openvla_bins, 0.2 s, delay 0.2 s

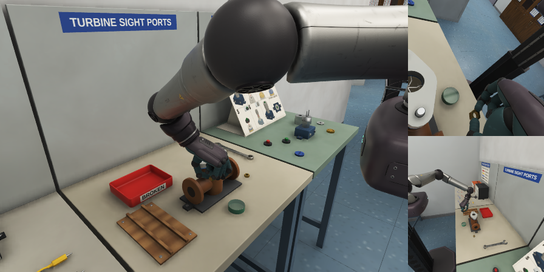R 23 119 678, 1 91 41, 99 5 -12, 5, tips 17 32 107, 18 59 109, 6 45 63, -10 43 56, -22 41 51. Base. Camera 505, -1 -92 -40

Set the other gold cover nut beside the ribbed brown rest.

132 147 124 129 209 164 0 128 128 128 128 128 128 128 128 128 128 128 128 128 128 128 128 128 128
